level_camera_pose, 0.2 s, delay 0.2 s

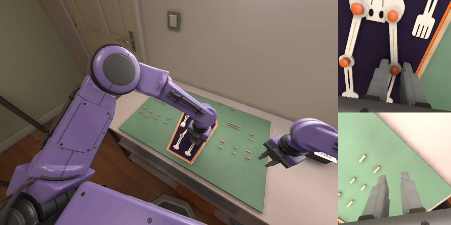R 391 511 173, -1 100 0, 38 0 -92, 22. L 131 575 293, 0 100 0, 86 0 -51, 22. Base. Head 16 50. Camera 1410, 0 77 64, 100 0 0
R598628293499600500538500408022 L533644323500600500586500449022 B500500500 E500500

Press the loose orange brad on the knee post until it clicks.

L535640322
